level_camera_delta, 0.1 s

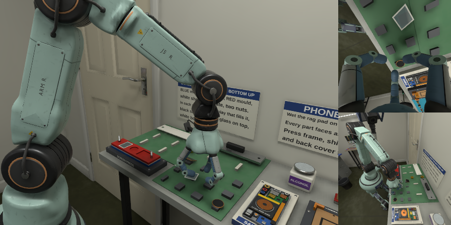R 91 363 503, -1 100 -1, 100 0 -8, 38, tips 0 -27 132, 24 14 132, -23 14 133. Base. Camera 422, 0 33 94, 100 0 0

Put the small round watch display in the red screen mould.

R532516469500511499499t500499500i500500500m500500500
